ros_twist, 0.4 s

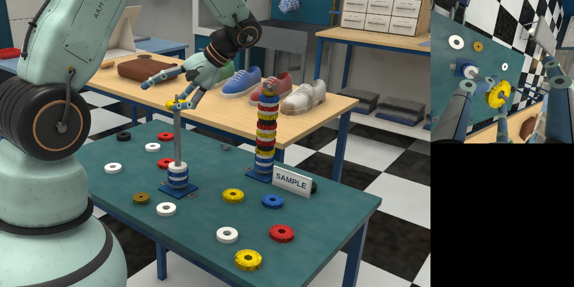R 373 107 264, -34 56 -76, 24 83 50, 88, tips 0 -14 146, 71 41 147, -52 31 147. Base. Camera -340 -626 612, 70 58 -41, 65 -76 2

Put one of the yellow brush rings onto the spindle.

twist: {linear: {x: 0.001, y: 0.001, z: -0.091}, angular: {x: 0.00, y: 0.00, z: 0.00}}
gripper: {position: 0.074}
thumb: {thumb_x: 0.000, thumb_y: 0.000, thumb_z: 0.000}
index: {index_x: 0.000, index_y: 0.000, index_z: 0.000}
middle: {middle_x: 0.000, middle_y: 0.000, middle_z: 0.000}
cmd_vel: {linear: {x: 0.000, y: 0.000}, angular: {z: 0.000}}
